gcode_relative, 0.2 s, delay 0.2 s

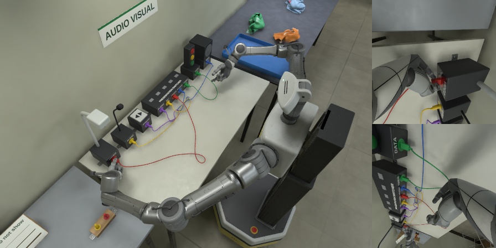R 563 -270 161, 30 95 -8, -3 -7 -100, 22, tips 14 24 134, 16 78 135, 7 47 80, -11 44 71. L 719 477 50, 59 -79 -17, 1 -20 98, 2, tips 18 -44 133, 17 -76 136, 7 -48 69, -11 -47 61. Base. Camera 51 802 1206, 34 -51 -79, -83 -56 0

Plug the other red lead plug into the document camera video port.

T1 G91 G1 X0.0 Y0.0 Z0.0 A0.0 B0.0 C0.0 S21.9
T2 G91 G1 X-21.2 Y12.9 Z14.1 A0.0 B0.0 C0.0 S25.0
T2 M100 (index) -0.3 1.9 -0.4
T2 M100 (middle) 0.0 -1.0 2.0
T2 M100 (ring) 0.1 1.0 3.3
